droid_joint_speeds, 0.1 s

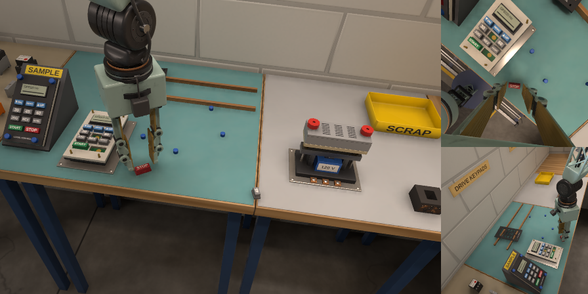R joints 25 30 133 1 16 -60, 525 -225 55, 0 0 -100, 57 -82 0, 47. Torso joints 146. Camera -35 -449 669, 71 5 -70, 13 -99 6

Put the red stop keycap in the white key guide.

[0.00, 0.05, 0.01, 0.00, -0.05, 0.00, 0.73, 0.000]
